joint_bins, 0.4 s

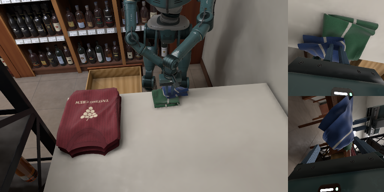R joints 37 2 -108 59 -54 -82 -143, 485 22 740, 100 6 3, -3 -1 100, 110. L joints 78 -1 -99 36 -91 75 48, 594 42 821, 1 0 -100, 16 -99 0, 18. Torso joints 399. Base. Camera 1409 57 1678, -67 -13 -73, -13 99 -6

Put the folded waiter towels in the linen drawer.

127 113 125 93 113 121 146 255 128 128 128 128 128 128 128 41 128 128 128 128
